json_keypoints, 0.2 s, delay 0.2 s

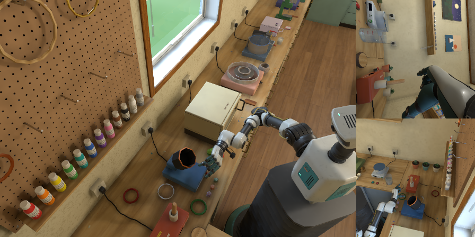R 471 -211 240, 90 18 -40, 6 86 51, 72, tips 15 -12 123, 15 105 124, 6 44 74, -10 40 67, -22 39 60. Camera 755 329 1303, -18 -64 -75, -96 27 0
{"arm": {"points": [363.3, -232.8, 288.6, 468.3, -250.6, 216.7, 473.6, -171.9, 263.5], "thumb": [15.1, -12.3, 123.0], "index": [15.4, 105.3, 123.8], "middle": [5.9, 43.5, 74.1], "ring": [-10.3, 40.1, 66.5], "little": [-21.7, 39.0, 60.2]}}

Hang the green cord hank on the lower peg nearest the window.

{"arm": {"points": [360.5, -229.5, 282.0, 463.2, -245.8, 206.7, 469.3, -167.6, 253.6], "thumb": [14.9, -12.0, 123.1], "index": [15.8, 105.6, 124.2], "middle": [5.9, 43.5, 74.0], "ring": [-10.4, 40.2, 67.1], "little": [-21.4, 39.0, 60.0]}}
